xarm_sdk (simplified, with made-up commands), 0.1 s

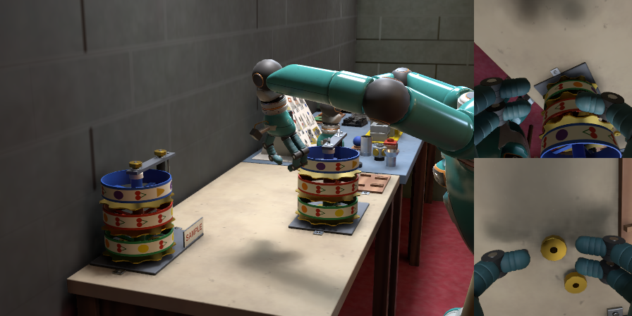R 524 -217 32, -1 0 -100, -99 15 1, 41, tips 0 -30 130, 12 28 131, -12 28 131. L 506 329 204, -14 -22 -96, 84 -55 0, 41, tips 0 29 130, 12 -28 131, -12 -28 131. Base. Camera 82 1750 597, 35 -90 -24, -93 -36 -1
right.set_servo_cartesian([523.7, -217.3, 32.1, 179.6, 0.0, -98.8])
right.set_gripper_position(274)
right.move_thumb(0.0, -29.8, 129.6)
right.move_index(11.5, 27.9, 130.5)
right.move_middle(-11.5, 28.1, 130.6)
left.set_servo_cartesian([505.6, 329.1, 203.8, 179.7, 15.2, 56.6])
left.set_gripper_position(273)
left.move_thumb(0.0, 29.3, 129.7)
left.move_index(11.5, -28.3, 130.9)
left.move_middle(-11.5, -28.4, 130.8)
base.move(0.0, 0.0, 0.0)

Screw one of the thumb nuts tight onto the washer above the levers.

right.set_servo_cartesian([523.5, -217.7, 31.0, 179.7, 0.1, -98.5])
right.move_thumb(0.0, -30.2, 129.6)
right.move_index(11.5, 28.2, 130.4)
right.move_middle(-11.5, 28.0, 130.5)
left.set_servo_cartesian([505.7, 329.1, 204.0, 179.7, 15.2, 56.6])
left.set_gripper_position(274)
left.move_thumb(0.0, 29.7, 129.7)
left.move_index(11.5, -28.6, 130.8)
left.move_middle(-11.5, -29.1, 130.6)
